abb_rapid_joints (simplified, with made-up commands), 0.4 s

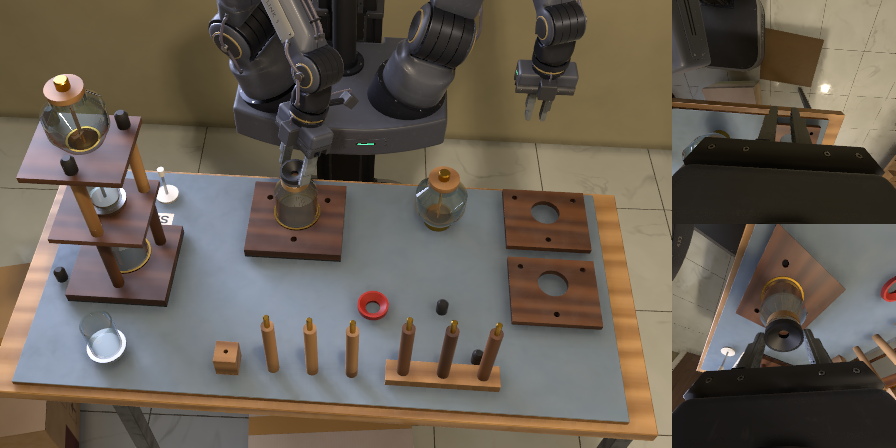R joints -62 28 -28 117 -25 51 101, 360 -67 168, 17 -20 -96, 76 65 0, 55. L joints 1 -24 -38 133 -37 58 -21, 170 400 157, 0 0 -100, 0 100 0, 18. Torso joints 504. Base. Camera 1317 86 1280, -60 -5 -80, -7 100 0
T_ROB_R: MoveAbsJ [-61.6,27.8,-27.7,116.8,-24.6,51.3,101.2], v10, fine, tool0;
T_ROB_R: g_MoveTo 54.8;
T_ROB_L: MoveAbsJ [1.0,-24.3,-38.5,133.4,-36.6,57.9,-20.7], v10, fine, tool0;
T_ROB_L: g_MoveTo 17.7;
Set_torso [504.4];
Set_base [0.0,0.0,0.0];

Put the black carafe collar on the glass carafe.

T_ROB_R: MoveAbsJ [-61.3,28.6,-27.7,117.4,-24.7,49.9,101.5], v20, fine, tool0;
T_ROB_R: g_MoveTo 45.0;
Set_base [-0.1,-0.2,0.0];
